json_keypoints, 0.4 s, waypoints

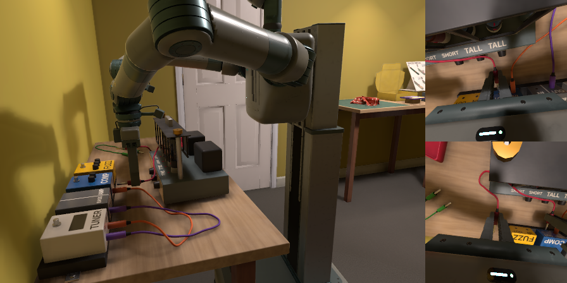R 574 47 101, 0 0 -100, -13 99 1, 12. L 542 244 49, 0 0 -100, -14 99 0, 12. Base. Camera 415 1064 377, -12 -96 -26, -99 13 -3
{"right": {"points": [574.4, 46.0, 220.6, 576.3, 30.6, 100.5, 572.0, 62.6, 100.7]}, "left": {"points": [542.0, 243.9, 168.8, 540.0, 260.4, 48.8, 544.4, 228.3, 48.7]}, "base": [0.0, 0.0, 0.000]}

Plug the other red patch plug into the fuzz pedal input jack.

{"right": {"points": [574.5, 45.9, 220.6, 575.4, 36.5, 100.5, 572.8, 56.5, 100.6]}, "left": {"points": [551.2, 246.8, 168.4, 550.6, 256.3, 48.4, 553.1, 236.4, 48.5]}, "base": [0.0, -0.1, 0.000]}
